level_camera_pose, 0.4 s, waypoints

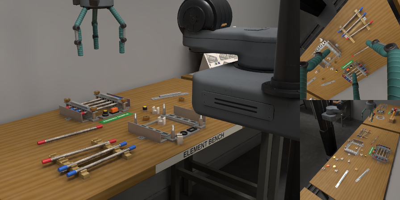R -158 177 1100, 0 100 0, -69 1 -72, 128. Base. Camera 487, 0 29 96, 100 1 0
R461544525500600500431501428128 B500500500

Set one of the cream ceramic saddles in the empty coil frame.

R461544526500600500431500428128 B499403500
